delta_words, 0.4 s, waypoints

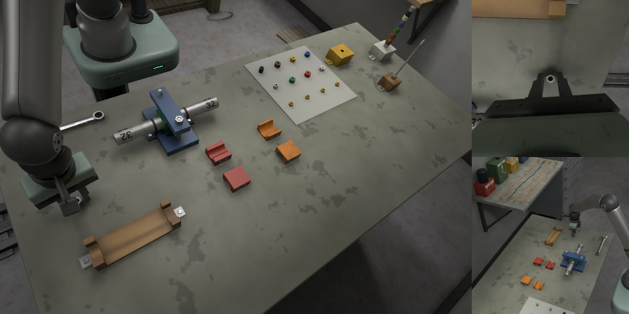R -240 614 249, 0 100 0, -76 0 -64, 27. Camera 631, 14 83 54, 99 -17 0

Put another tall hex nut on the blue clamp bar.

R down 2 tipaway 0 close 15
